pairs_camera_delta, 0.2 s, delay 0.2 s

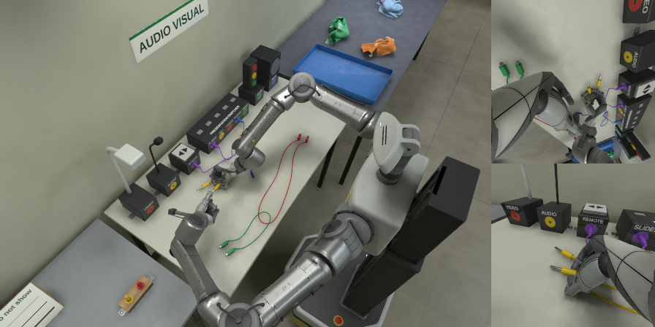R -123 103 1438, -30 85 43, -81 -46 35, 4, tips 17 36 122, 19 64 124, 7 47 80, -11 43 71. L -130 127 1228, 28 -71 64, 1 -67 -74, 11, tips 17 -31 122, 18 -71 123, 7 -47 80, -11 -44 71. Base. Camera 1206, 0 -61 -79

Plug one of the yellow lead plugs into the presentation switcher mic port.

R: position x=+0 y=-11 z=-15 rotation rx=+0.0 ry=+0.0 rz=+0.0 grip=-3 thumb thumb_x=+2 thumb_y=+22 thumb_z=-8 index index_x=+4 index_y=-21 index_z=-12 middle middle_x=+0 middle_y=+0 middle_z=-5 ring ring_x=+0 ring_y=+0 ring_z=-3 | L: position x=+0 y=+0 z=+0 rotation rx=-0.1 ry=+0.0 rz=+0.0 grip=+1 thumb thumb_x=+0 thumb_y=+0 thumb_z=+0 index index_x=+0 index_y=+1 index_z=+0 middle middle_x=+0 middle_y=+0 middle_z=+0 ring ring_x=+0 ring_y=+0 ring_z=+0 | base forward=+0 left=+0 turn_left=+0.0
